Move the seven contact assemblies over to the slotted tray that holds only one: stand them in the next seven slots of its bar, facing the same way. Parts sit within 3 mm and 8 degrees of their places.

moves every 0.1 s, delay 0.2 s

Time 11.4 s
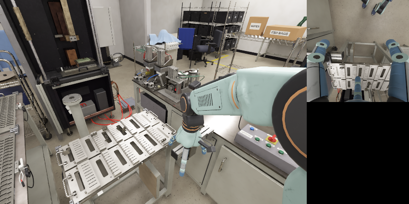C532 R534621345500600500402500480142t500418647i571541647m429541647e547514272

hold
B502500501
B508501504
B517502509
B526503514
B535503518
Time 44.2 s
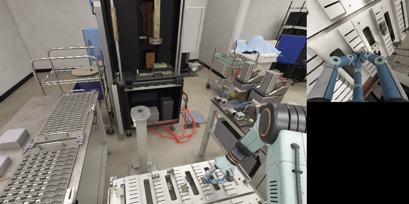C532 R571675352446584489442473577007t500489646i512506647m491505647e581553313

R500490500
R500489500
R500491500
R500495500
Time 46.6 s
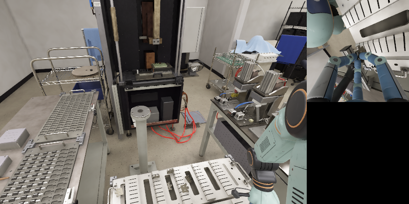C532 R602663296510585448574529561007t500489646i512506647m491505647e575533298

R500508498
hold
hold
hold
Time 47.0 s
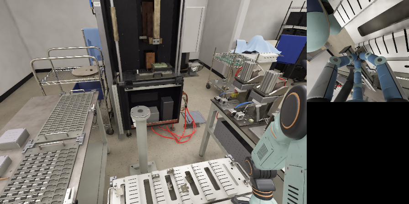C532 R603667295511584447576527560007t500489646i512506647m491505647e576535300

R500502500501500500500
R500505499502500499500
R501505499
R500504500
R500503500
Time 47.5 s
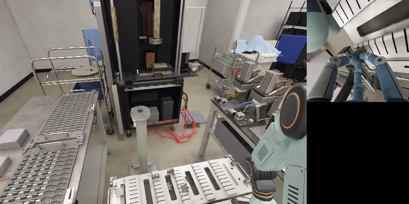C532 R603668295512585449576525560007t500489646i512506647m491505647e577535300

R500501499
R500501499498500500500
R500501499496500499500t500504498i492496496m506498497
R500501502493500498500
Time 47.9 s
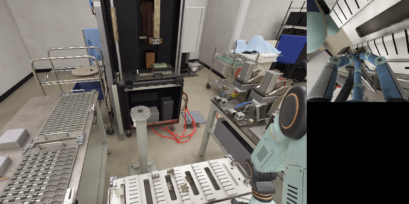C532 R603669295512585449576525560007t500489646i512506647m491505647e577536301

R499502504489500498500i491496496
R499503505489500498500
R499505504492500498500m507497497
R500505502495500499500t500505498
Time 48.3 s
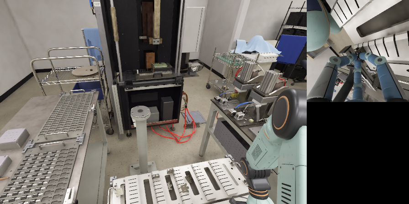C532 R603669296514578439576531557007t500489646i512506647m491505647e576542307

R500505501i491495495
R500506500500500500500
R500505500
hold
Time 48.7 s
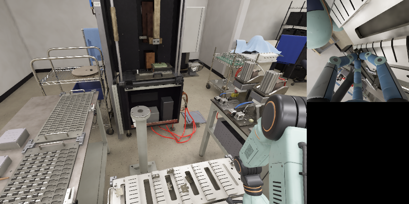C532 R603671296515574434577533555007t500490646i512506647m491505647e577546310

R500500500
hold
Rt500504498i492496496
Rt500502499i496498498m503499498
Rt500499500i501500500m499500500
Rt500497500i502501500m498501500
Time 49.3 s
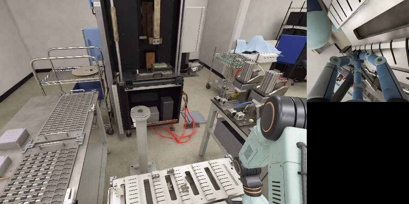C532 R603672296515574434577533555007t500489646i512506647m491505647e577546310

Rt500496500i503502500m497502500
hold
hold
Ri502501500
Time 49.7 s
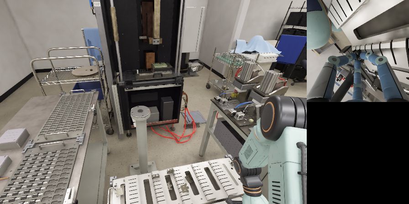C532 R603672296515574434577533555013t500485646i513507647m488506647e577546310

hold
R500497502i503502500
R499493505i503502501
R498487508i501500500m499501500
R498481510t500499500i499500500m498501500
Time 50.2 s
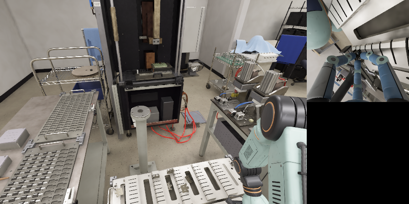C532 R603671297515574434577533555016t500485646i516509647m487507647e576545309

R491478514501496508500i498499500m499501500
R481477519502491520500
R472483524504486529500
R466491528507483535500
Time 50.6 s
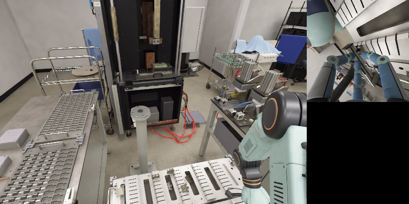C532 R599663302511576436571539559017t500484646i515508647m486508647e573539305

R463496530511480537500
R462499531515479536500
R461502531518478535500
R461503531521477533500
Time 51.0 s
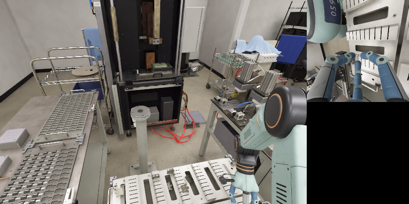C532 R583659315487583445526556579016t500484646i514508647m486508647e571537303

R462505530524478530500
R461506531527478528500
R462508529528479523500
R465510526528480519500
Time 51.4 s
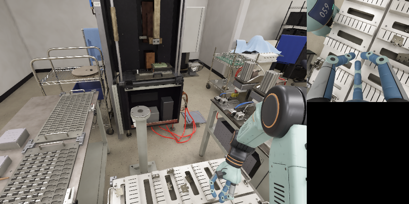C532 R565661328463585464474528592016t500484646i514508647m486508647e570538304

R469512523526483515500
R475514519522486511500
R484515512515491507500
R493516505507496504500
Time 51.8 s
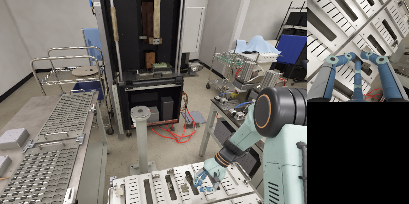C532 R549666341447584485445479581016t500484646i514508647m486508647e568540307

R498512501
R500505500501501500500
hold
hold
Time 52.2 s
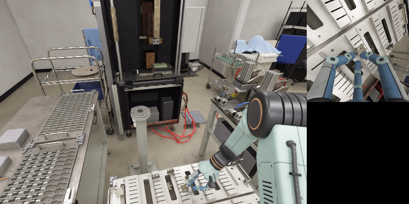C532 R547670342445583489443472577016t500484646i514508647m486508647e568543310

R497504500
R493508500501499499500
R492509499
R493509498
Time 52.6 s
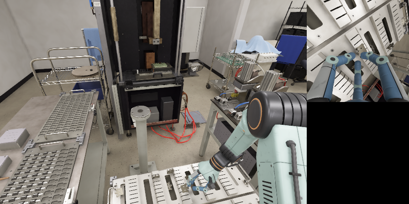C532 R546671342445583489443472577016t500484646i514508647m486508647e567544310

R495508499
R497505500
hold
hold
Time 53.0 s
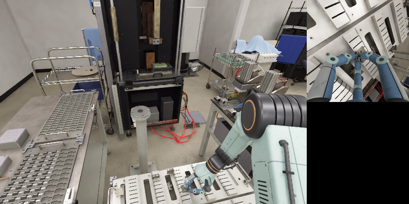C532 R544675342446583489442472577016t500484646i514508647m486508647e566546312

R500500500t500504501i495497500m505497500
hold
Rt500505500i495497500m505497500
Rt500506500i499499499m506497500
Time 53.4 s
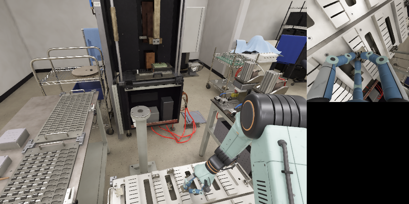C532 R543675342446583489442472577013t500486647i513507647m488507647e566546312

Rt500506499m507497499
Rt500502499i496498498m503499498
Rt500504497i490495496m507497496
Rt500506496i487493494m509496494
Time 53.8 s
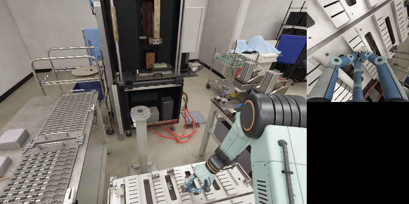C532 R544675342446583490442472577008t500490648i513507648m490505649e566546312

Ri488494495
R499499500i489494495
R499497500
R499493500
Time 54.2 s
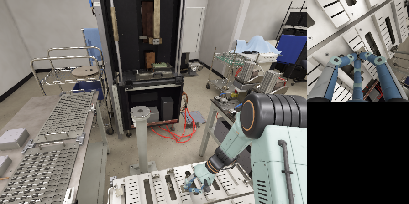C532 R544675342446583489442472577007t500489647i512506648m491504647e566546312

R499490500t500505497i491495495m507498496
R500489500t500504498i492496496m506498497
R501491500
R501495500
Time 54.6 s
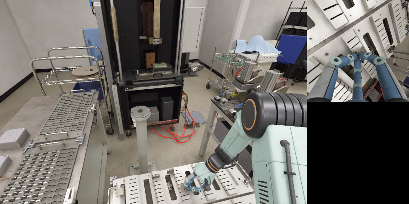C532 R543672342446583489442472577007t500490646i511506648m491504647e566543310

R500498500i492495496
hold
hold
R504494497497502498500
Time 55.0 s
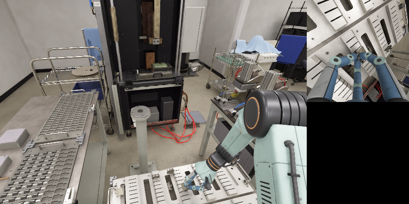C532 R543670342446583490442472577007t500489647i511506648m490504647e565542309

R510487493493506496500
R519485486487511493500
R528486480481515489500
R535487476478519485500t500505498i491495495m507497497
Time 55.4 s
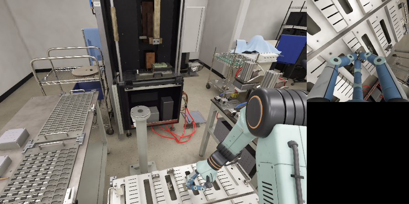C532 R548665338450585485448484584007t500489647i512506648m490504647e566538306

R539488472476523481500t500506497i490494494m508497496
R542491469476525477500m508496496
R542493470478525476500
R541494470481525474500
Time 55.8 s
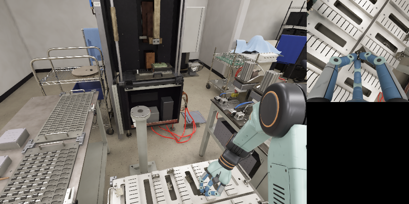C532 R565660326466589470481525595007t500490646i511506648m490504647e568533300

R542495469483525472500
R542497469486525470500
R541499470488524470500
R539502472491523471500
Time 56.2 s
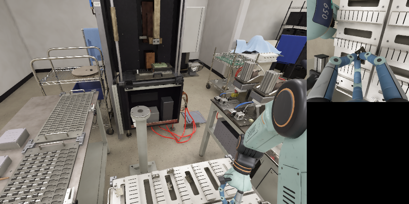C532 R582659314485590458525544586007t500490646i511506648m490504647e571531297

R534506475495520473500
R526512480497515478500
R517516486498510485500
R510517492499505492500
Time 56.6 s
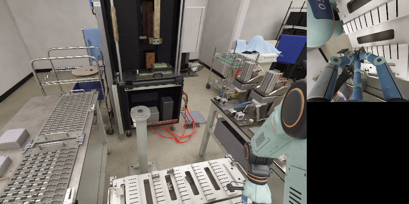C532 R598660303506587451567534566007t500490646i511506648m490504647e574532297

R504514496500501497500
R500508498t500505498i491494495m507497497
Rt500504498i492495496m506498497
hold
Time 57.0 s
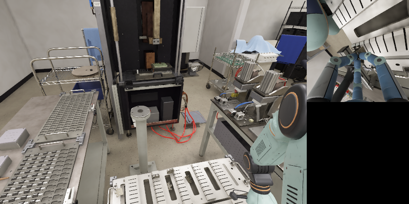C532 R602667299511585449574527561007t500490646i511506648m490504647e576535300

hold
R500502500
R500504500499500499500
R500505500499500498500
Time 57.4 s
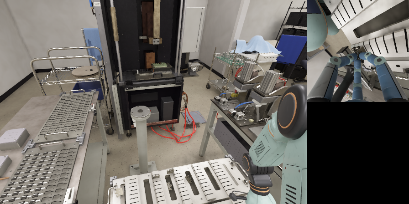C532 R602667299511585449574527561007t500489647i512506648m490504647e576536301

R499505500
R499503500
R500502499
hold
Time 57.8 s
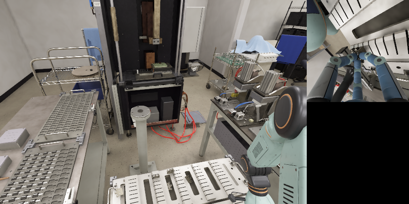C532 R602669299513585448575526561007t500489647i512506648m490504647e576537302

R501500500498500500500
R500501501494500499500
R499502503490499498500
R499502505488499497500t500505498i491495495
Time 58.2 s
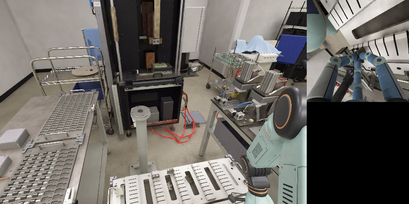C532 R602669299513583445575528560007t500489647i512506648m490504647e576539304

R499504504490500498500t500506498m507497497
R499505503494500499500t500505498i492495496m506498498
R500505501
R500506500
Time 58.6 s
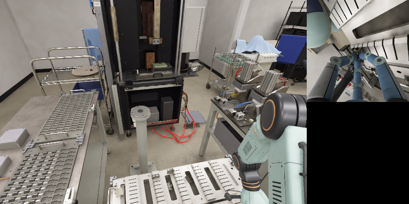C532 R602670301516574434575534556007t500490647i511506648m490505647e575546310

R500505500m506497497
R500503500
hold
hold
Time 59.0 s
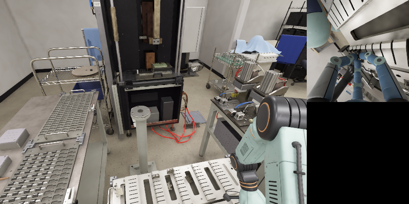C532 R602672301516574434575534556007t500490647i512506648m490505648e576548311

Rt500503499i494497497m504498498
Rt500501499i498499499m501499499
Rt500499500i501501500m499501500
Rt500496500i503502500m497502500
Rt500495500i504502500m496503500
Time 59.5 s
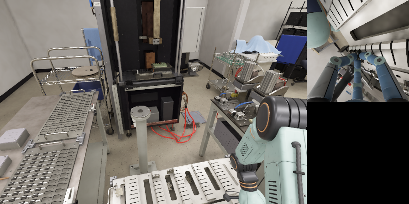C532 R602672301516574434575534556009t500489647i512506648m489505648e576548311

hold
Rm497502500
Ri503502500
R500500501i504502500
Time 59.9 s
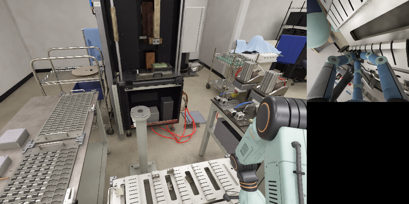C532 R602672301516574434575534556016t500484647i514508647m486507647e576547311

R499496503
R499491506i504502501
R498485509i500500501
R495480511i498499500
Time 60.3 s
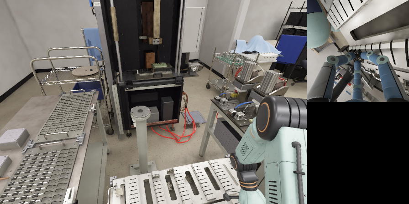C532 R602671302516574434575534556019t500484647i517509647m485507647e575546310

R484477515500501499500i497499499m501501499
R470478520500502498500
R456484526500502497500
R448490530500503497500
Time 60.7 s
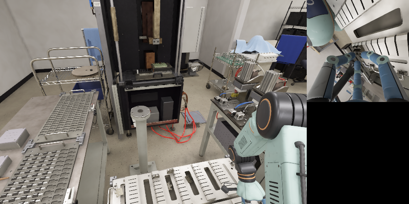C532 R594661309516574434577533556017t500484647i515509647m486508647e569541308

R444495532500503497500
R444498532500503498500
R444499531
R445500531500502500500
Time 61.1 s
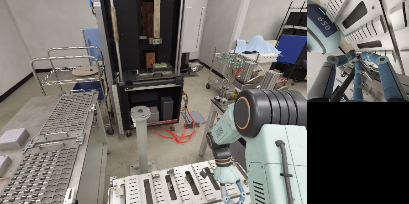C532 R570658322518573434580529553017t500484647i515508647m486508646e555544311

R444502532
R444503532
R444504532499501501500
R444505532499501502500
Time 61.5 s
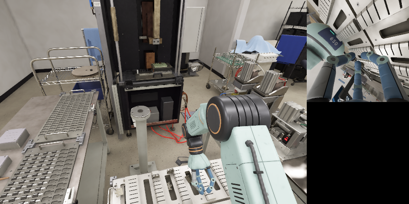C532 R549658334517573434581528552017t500484647i515509647m486508646e543552316

R444507532499500503500
R445509531499499503500
R450510528498499502500
R455511526498499502500
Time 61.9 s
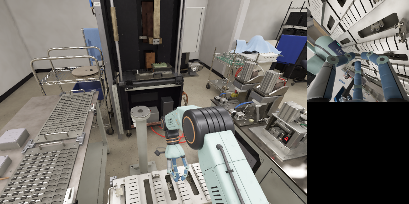C532 R524659347516572433580531552017t500484647i515509647m486508646e531568322

R463514521499499502500
R473515515499499502500
R485516508
R495515504
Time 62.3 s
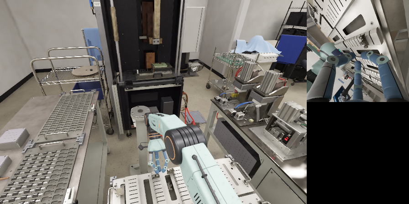C532 R506664357515571431578534553017t500484647i515509647m486508646e523590325

R500509501
R501503500500500500500
hold
hold
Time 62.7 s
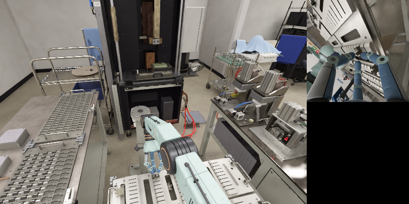C532 R503668359515571431577535553017t500484647i515509647m486508646e522596325

R500503497
R500506493
R501507491
R501506492500499501500
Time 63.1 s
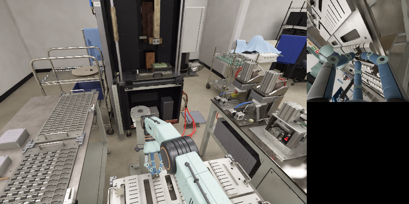C532 R503670357515571431577535553017t500484647i515509647m486508646e522594325

R501505494
R501504496500500500500
hold
hold
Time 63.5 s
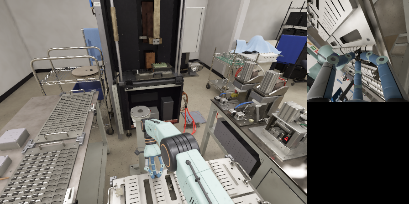C532 R504672355515571431577536553015t500484647i512507646m486508646e522591325

R500502499
Rt500506499m504498500
Rt500506500i502501501
hold
Rt500499500m505498500
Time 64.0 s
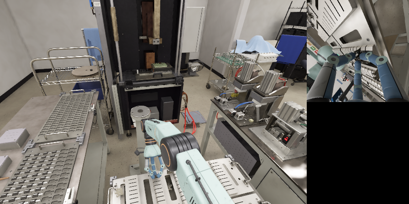C532 R503672355515571431577535553011t500488647i512507646m488506646e522590325

hold
Rm505498500
Rt500505499i499499500m503500499
Rt500508497i495497497m507497495
hold
R500500499t500507497i495497497m507497495
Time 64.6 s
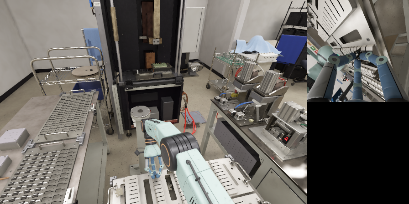C532 R503672355515571431577535553008t500488647i511507646m490505647e522590325

R500497499m507497497
R500493500t500505498i496498499m506497498
R500490500m504497499
R500490500t500504498m504497497
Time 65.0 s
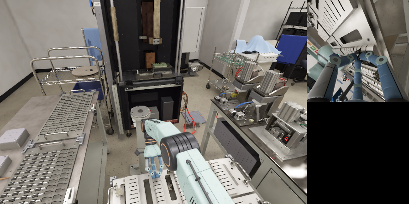C532 R504671354515571431577536553007t500489646i511507645m491505646e522589325

R500491500m504497497
R500494500
hold
hold
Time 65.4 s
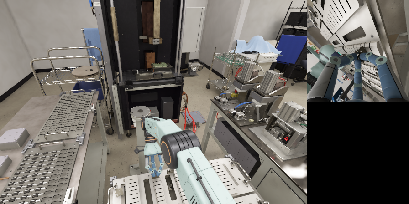C532 R504667354515571431577536553008t500489646i512508646m491505646e522586324

hold
R506495498
R513489494501501500500
R523486488502502500500
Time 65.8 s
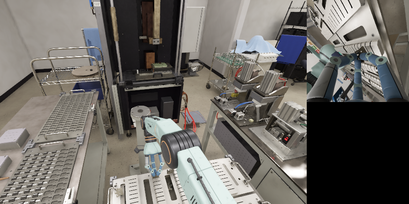C532 R505665354515571431577536553008t500489646i512508646m491505646e523585324

R534487482503502499500i494497497
R545488477504502499500i493497496m505497497
R552489473504502499500t500505498i493496496m506497497
R554491472503502499500
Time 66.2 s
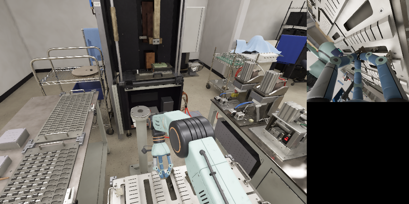C532 R522660345513574434579532552007t500489646i511508646m491505646e531565321

R555492471503501499500
R555494471503501499500
R555495471503500499500
R556496471503500500500
